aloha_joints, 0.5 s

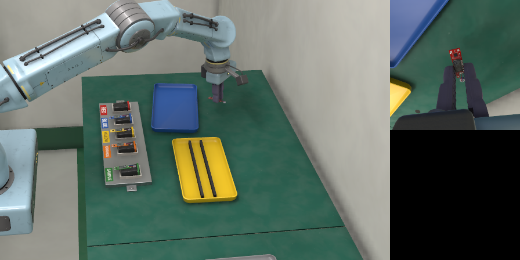R joints -21 67 21 51 -46 75 -120, 676 327 61, 5 -3 -100, 65 76 1, 11. Torso joints 524. Camera 320 -1234 960, 16 83 -53, 99 -16 4
[-0.367, 1.172, 0.358, 0.895, -0.795, 1.305, -2.094, 0.16, 0.524]

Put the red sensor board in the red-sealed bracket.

[-0.371, 0.943, 0.424, 1.436, -0.809, 0.986, -2.008, 0.12, 0.524]
